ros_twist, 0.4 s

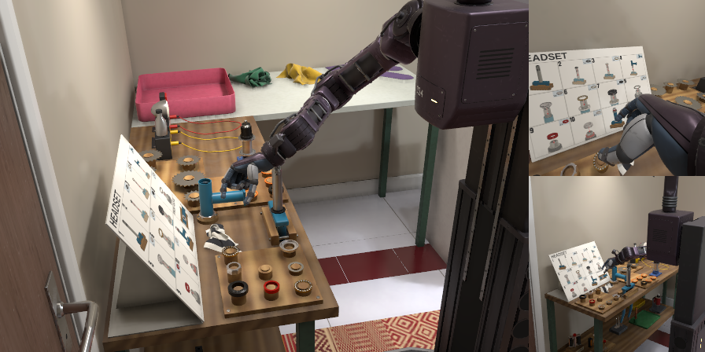R 503 -121 969, 42 50 -75, 77 -64 0, 32, tips 13 8 105, 13 70 105, 5 36 62, -9 34 55, -18 33 50. Base. Camera 611 913 1557, -15 -88 -46, -98 19 -4

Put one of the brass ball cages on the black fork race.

twist: {linear: {x: 0.011, y: 0.014, z: -0.175}, angular: {x: 0.02, y: -0.01, z: -0.02}}
gripper: {position: 0.032}
thumb: {thumb_x: 0.000, thumb_y: 0.000, thumb_z: 0.000}
index: {index_x: 0.000, index_y: 0.000, index_z: 0.000}
middle: {middle_x: 0.000, middle_y: 0.000, middle_z: 0.000}
ring: {ring_x: 0.000, ring_y: 0.000, ring_z: 0.000}
little: {little_x: 0.000, little_y: 0.000, little_z: 0.000}
cmd_vel: {linear: {x: 0.000, y: 0.000}, angular: {z: 0.000}}
